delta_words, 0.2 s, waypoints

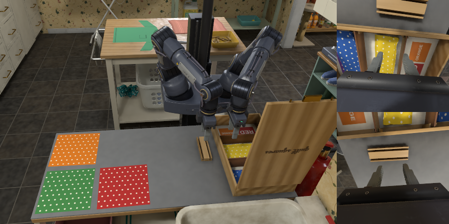R 175 830 899, 0 100 0, 11 0 -99, 47. L 298 829 913, 0 100 0, -11 0 99, 47. Base. Camera 946, 1 62 78, 100 -2 0

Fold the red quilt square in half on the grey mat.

R right 1 L right 1 tipaway 0 B500497500
